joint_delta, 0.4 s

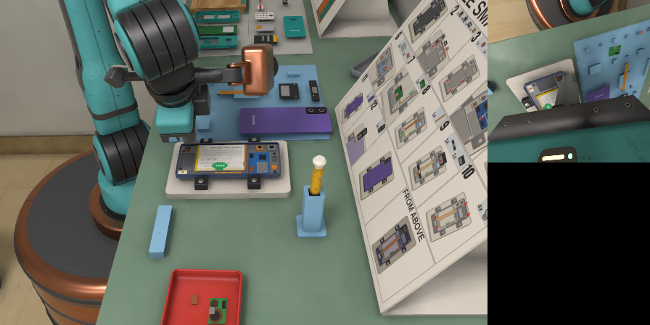R joints 39 -16 122 11 91 -62, 364 -191 905, -9 33 -94, -34 88 34, 0. Camera 679 -702 1364, -30 69 -66, 93 37 -3

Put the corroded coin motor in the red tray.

R500506500493499500500
